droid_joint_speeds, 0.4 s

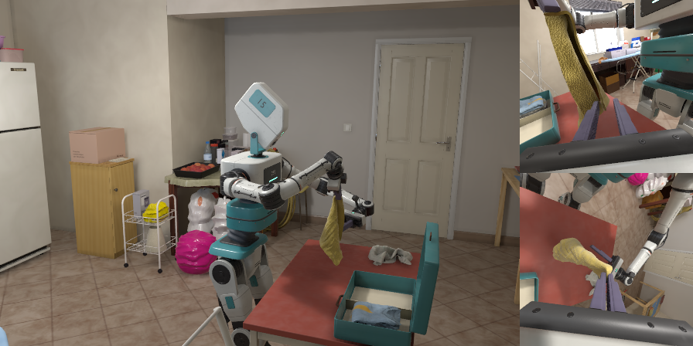R joints 91 35 -68 91 117 -79 -126, 471 -13 374, -5 67 -74, -6 74 67, 4. L joints 59 35 -71 67 143 -86 -98, 430 55 184, -45 -86 -25, -88 47 0, 34. Torso joints 389. Base. Camera 975 -1963 895, -41 89 -21, 91 42 0

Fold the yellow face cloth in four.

[0.00, 0.00, 0.00, 0.00, 0.00, 0.00, 0.00, 1.00, -0.03, 0.01, 0.00, 0.07, -0.01, 0.06, 0.02, 0.74, 0.000, 0.000, 0.000, 0.000]
